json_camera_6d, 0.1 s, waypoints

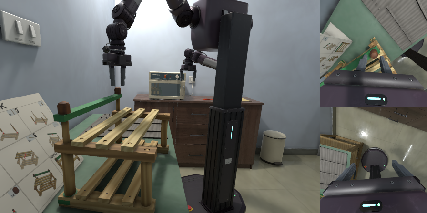R 225 -217 1482, -3 98 20, 93 -5 37, 110. L -183 -102 786, -3 98 20, 75 -11 66, 36. Base. Camera 367, 3 -98 -21
{"right": {"position": [0.225, -0.217, 1.482], "rotation": [-0.373, -0.201, 0.906, 0.927, -0.048, 0.371], "gripper": 0.110}, "left": {"position": [-0.183, -0.102, 0.786], "rotation": [-0.665, -0.169, 0.728, 0.746, -0.111, 0.656], "gripper": 0.036}, "base": [0.000, 0.000, 0.000]}

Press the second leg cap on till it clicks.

{"right": {"position": [0.224, -0.216, 1.483], "rotation": [-0.373, -0.201, 0.906, 0.927, -0.048, 0.372], "gripper": 0.110}, "left": {"position": [-0.183, -0.101, 0.786], "rotation": [-0.669, -0.172, 0.723, 0.743, -0.116, 0.660], "gripper": 0.000}, "base": [0.000, 0.000, 0.000]}
